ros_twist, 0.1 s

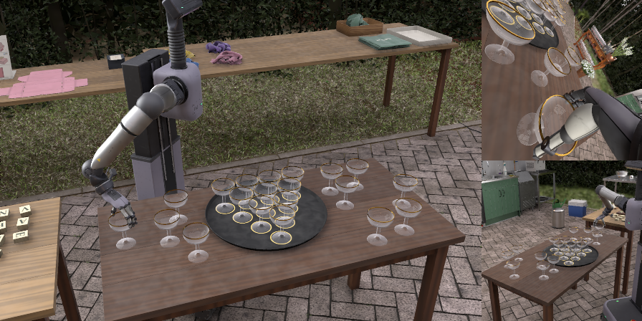R 109 -555 106, 0 0 -100, 99 -14 0, 81, tips 12 -13 102, 18 88 105, 4 89 105, -11 90 101. Base. Camera 1033 -1608 1055, -36 80 -48, 92 40 -3

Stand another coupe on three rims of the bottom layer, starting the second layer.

twist: {linear: {x: 0.000, y: 0.000, z: 0.000}, angular: {x: 0.00, y: 0.00, z: 0.00}}
gripper: {position: 0.079}
thumb: {thumb_x: 0.000, thumb_y: -0.014, thumb_z: -0.004}
index: {index_x: 0.000, index_y: 0.053, index_z: -0.003}
middle: {middle_x: 0.000, middle_y: -0.041, middle_z: 0.001}
ring: {ring_x: 0.000, ring_y: -0.046, ring_z: -0.003}
cmd_vel: {linear: {x: 0.000, y: 0.000}, angular: {z: 0.00}}
